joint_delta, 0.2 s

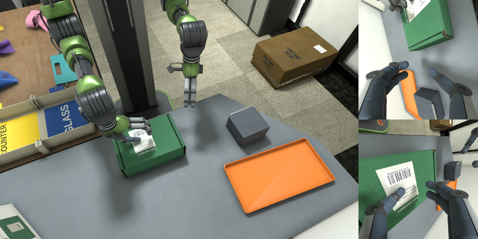R joints -9 17 79 2 -95 -80, 570 -51 120, 2 67 -75, 1 75 67, 42, tips 0 -36 149, 12 23 146, -12 23 146. L joints -7 -5 113 1 -103 -15, 520 141 161, 65 -26 -72, -67 27 -70, 40, tips 0 29 145, 12 -28 147, -12 -28 146. Torso joints 792. Base. Camera 992 -58 821, -52 18 -84, 32 95 0

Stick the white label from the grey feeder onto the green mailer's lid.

R500472513503513499496t500506498i500500500m500500499 L500501497500502500500t500500500i500500500m500500500 B500500500
